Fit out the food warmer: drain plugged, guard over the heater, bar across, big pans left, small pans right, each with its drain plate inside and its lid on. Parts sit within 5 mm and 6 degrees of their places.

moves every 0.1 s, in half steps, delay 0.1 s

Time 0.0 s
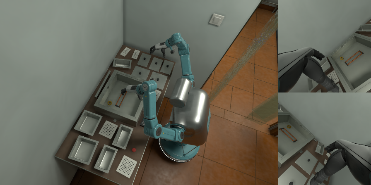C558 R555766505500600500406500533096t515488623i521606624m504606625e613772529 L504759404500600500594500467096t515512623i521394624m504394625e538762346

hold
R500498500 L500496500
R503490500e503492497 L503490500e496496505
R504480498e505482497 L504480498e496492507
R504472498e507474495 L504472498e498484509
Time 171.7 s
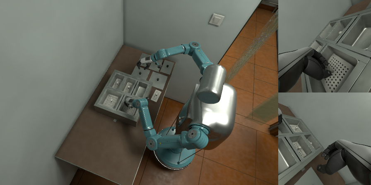C558 R525794490484599502401484505030t515524625i522569626m504569626e625753514 L502824418499600501582501443020t515471625i522434625m504436625e545796337

R512514428498462493500 L490444454501498498500
R525520437501462493500 L485462429501496498500e483490443
R537528445502462494500 L478476409501496496500
R549536456502464494500 L476484400501496496500
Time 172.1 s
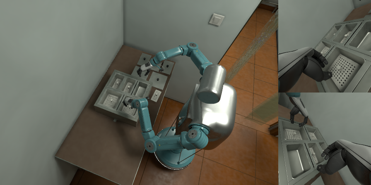C558 R528796474489599498403489478030t515524625i522569626m504569626e621755513 L500813409499600502583502444028t515474625i522431625m504431625e542793331

R560542462502462494500 L477486398501496496500
R570550471501462493500 L480486398501496498500
R576554476501462493500 L480486398503496503500
R575558484502462494500 L480486398503496508500m501500500
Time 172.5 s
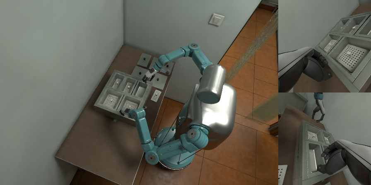C558 R540805466494600498413494452030t515524625i522569626m504569626e627756514 L496809388502600504585501447028t515474625i522431625m504431626e542792313

R571562485504462493500e531500504 L480486398504496511500
R562564487502466494500 L483486398505496512500
R552568489502470494500 L483486398505494515500
R542578489503482497500 L483488403505494515500
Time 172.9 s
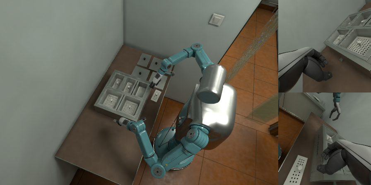C558 R555818463498600499429498430030t515524625i522569626m504569626e634757515 L492806366494600507586509449028t515475625i522431625m504431626e550789292

R532582488 L484490415504496514500
R518570492 L488492434502498510500
R507552498 L493492454502498507500
R500528500 L496496478
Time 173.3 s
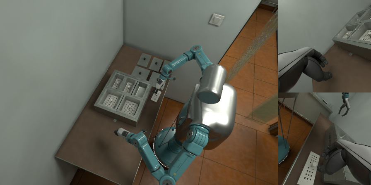C558 R562834460500600500434500424030t515524625i522569626m504569626e635762514 L488804348484598510586519452028t515475625i522431625m504431626e559782276

L498500493
hold
R500500500
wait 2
R500520500
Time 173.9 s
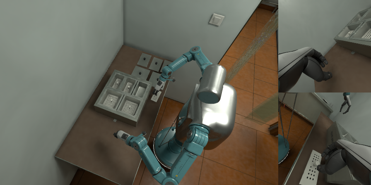C558 R562838460500600500434500425030t515524625i522569626m504569626e635764513 L488803345482598510586521453028t515475625i522431625m504431626e561781274

R500538500
R500542500
R500532500
R500518500500500500500
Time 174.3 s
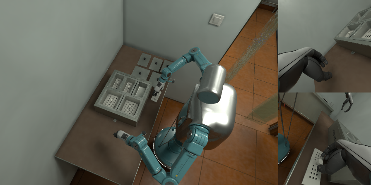C558 R563844460500600500434500425030t515524625i522569626m504569626e634767512 L488803345482598510586521453028t515475625i522431625m504431626e561781274

hold
hold
hold
Rt500506500i499493500m500494500
hold
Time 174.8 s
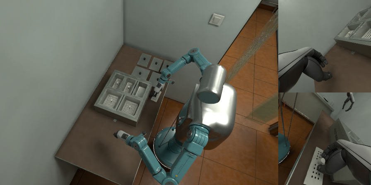C558 R563846460500600500434500425029t515524625i522569626m504569626e633768512 L488803345482598510586521453028t515475625i522431625m504431626e561781274

Rt500506500i500493500m500494500
Rt500505500i500493500m500494500
Rt500505500i500493500m500494500
Rt500505499i500496499m500494499
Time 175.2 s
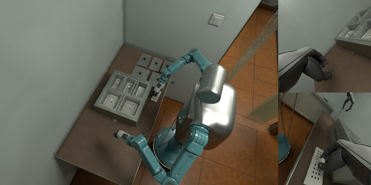C558 R563846460500600500434500425014t515531625i521560626m504561626e633768512 L488803345482598510586521453028t515475625i522431625m504431626e561781274

Rt500500499i500498499m500494500
Ri500499499m500494500
Rt501504499i500495499m500500499
Rt501510498i500493498m501500499
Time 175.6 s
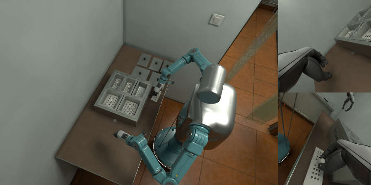C558 R563846460500600500434500425012t515530624i521559626m504554626e633768512 L488803345482598510586521453028t515475625i522431625m504431626e561781274

Rt501513498i499493498m501500499
Rt501511498m500498499
R500486500t501510497i499492497
R500464500
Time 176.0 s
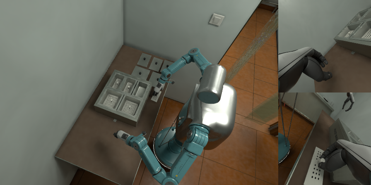C558 R563846460500600500434500425010t515532625i521559626m504556625e633768512 L488803345482598510586521453028t515475625i522431625m504431626e561781274

R500436500t501510497
R500414500
R500400500t501511497
R498396499i499491497e506456511
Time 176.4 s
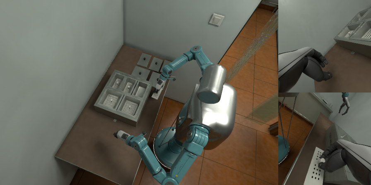C558 R563831460500600500434500425010t515532624i521559626m504556625e636763514 L488803345482598510586521453028t515475625i522431625m504431626e561781274

R484402491498498499500t502513496i499490497m501497498
R459418477498494499500
R431438472498492499500
R411458481500492500500
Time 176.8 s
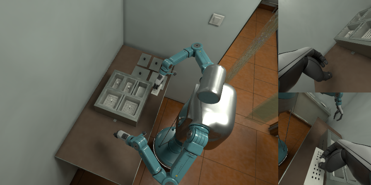C558 R557812457500600500436500423010t515533624i521559626m504556625e633756515 L488803345482598510586521453028t515475625i522431625m504431626e561781274

R399470491500492500500 L500500500
R397478503500494500500
R400488508500496500500
R410502509502496501500e427502465
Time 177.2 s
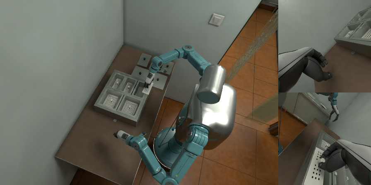C558 R536806456501600499440500420010t515533624i521559626m504556625e614758510 L488803345482598510586521453028t515475625i522431625m504431626e561781274

R432518507e446504471
R462532504
R487530502
R499516502
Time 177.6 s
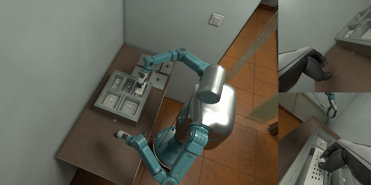C558 R524810457501600500442500419010t515533624i521559626m504556625e602759504 L488803345482598510586520453028t515475625i522431625m504431626e561781274

hold
hold
hold
R499520502495502496500
R499540502492506491500
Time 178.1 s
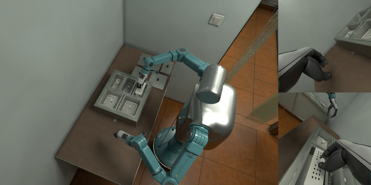C558 R524811457500600500442500419010t515533624i521559626m504556625e602760504 L488803345482598510586521453028t515475625i522431625m504431626e561781274

R499556502494504492500
R500562500
R500560500
R500548500500500500500
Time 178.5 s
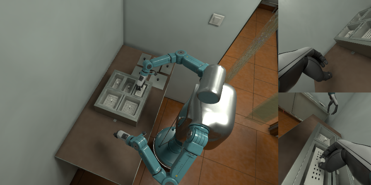C558 R524822457505600496440500420010t515533624i521559626m504556625e601766501 L488803345482598510586521453028t515475625i522431625m504431626e561781274

R500536500
R500526500
R500514500
hold
